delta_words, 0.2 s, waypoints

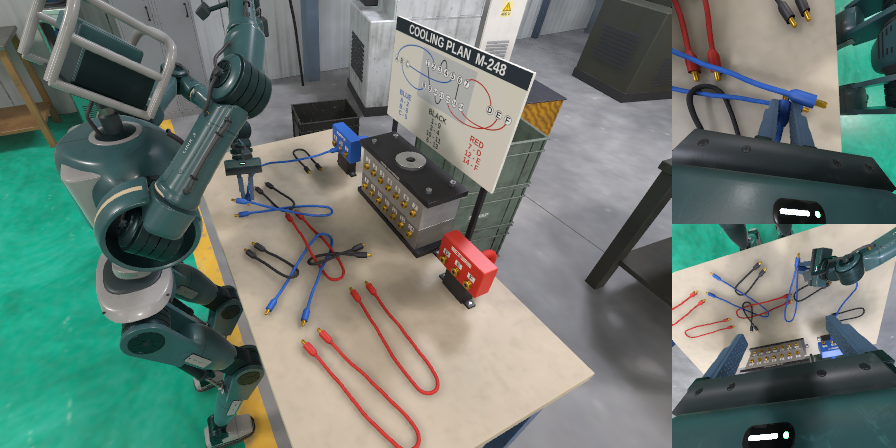R -195 322 896, 0 100 0, -43 0 90, 110. L -279 736 953, 10 86 -50, -98 0 -18, 16. Base. Camera 808, 0 67 75, 100 -1 0

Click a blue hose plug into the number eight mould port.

R right 0 L right 15 up 39 away 9 tipnear 1 ccw 9 close 16 B500500500
